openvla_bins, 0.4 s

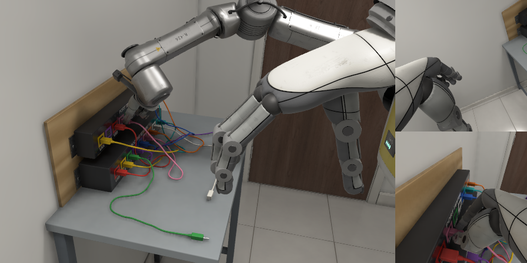R -204 -36 1020, -57 63 52, 28 -44 85, 0, tips 17 41 133, 18 62 135, 7 49 67, -11 47 60. L 90 40 342, -3 89 46, 100 7 -6, 104, tips 9 10 133, 25 -112 135, 6 -113 135, -11 -113 131. Base. Camera 585, 4 -89 -46

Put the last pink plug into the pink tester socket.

133 123 124 128 128 128 0 126 112 135 125 145 136 128 128 128 128 128 128 128 128 128 128 128 128 255 128 128 128 128 128 128 128 128 128 128 128 128 128 128 128
